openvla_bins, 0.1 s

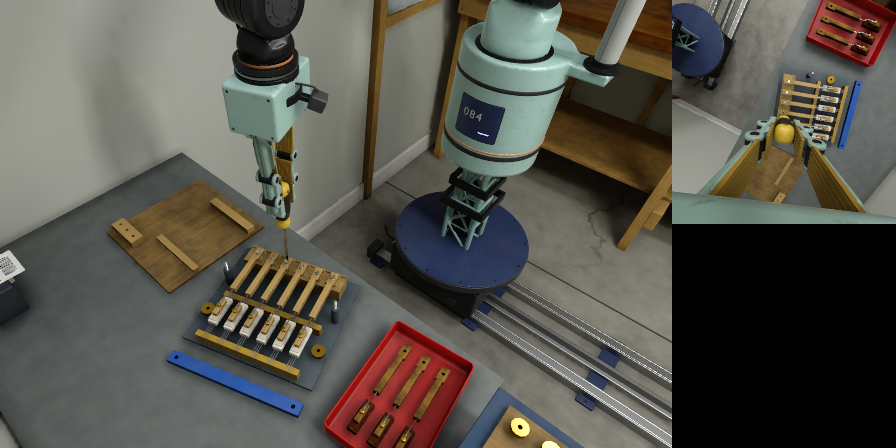R -98 -48 814, -1 70 72, -36 67 -65, 31. Base. Camera 785, 1 -70 -72

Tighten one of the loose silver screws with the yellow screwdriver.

128 128 128 128 128 128 31 128 128 128
